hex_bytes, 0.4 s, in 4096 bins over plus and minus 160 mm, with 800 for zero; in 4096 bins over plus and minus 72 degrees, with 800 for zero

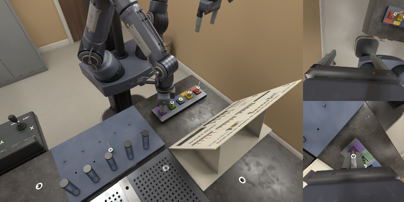R 45 604 470, 0 100 0, 5 0 100, 14. L 264 425 848, 0 100 0, -74 0 -67, 110. Base. Camera 664, 0 77 64, 100 0 0

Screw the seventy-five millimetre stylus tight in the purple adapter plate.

7FC7F58017FA8037FABFF8047FF801800800800000800800800
